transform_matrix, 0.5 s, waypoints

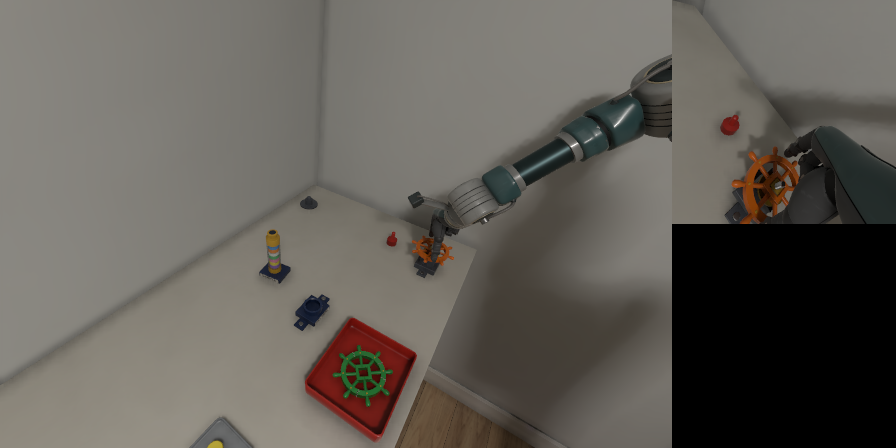R 245 -599 78, 1 0 -100, -13 -99 0, 58, tips 15 -3 125, 15 95 127, 6 45 63, -11 42 56, -22 42 51. Base. Camera 493 10 567, 1 -80 -60, -100 -6 7
matrix: 0.991 -0.133 0.006 0.245 -0.133 -0.991 -0.002 -0.599 0.006 0.002 -1.000 0.078; gripper: 0.058; thumb: 0.015 -0.003 0.125; index: 0.015 0.095 0.127; middle: 0.006 0.045 0.063; ring: -0.011 0.042 0.056; little: -0.022 0.042 0.051
base: 0.000 0.000 0.000

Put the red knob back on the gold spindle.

matrix: 0.991 -0.134 0.006 0.244 -0.134 -0.991 -0.001 -0.598 0.006 0.001 -1.000 0.114; gripper: 0.071; thumb: 0.015 -0.011 0.123; index: 0.015 0.104 0.124; middle: 0.006 0.044 0.073; ring: -0.010 0.041 0.064; little: -0.021 0.040 0.056
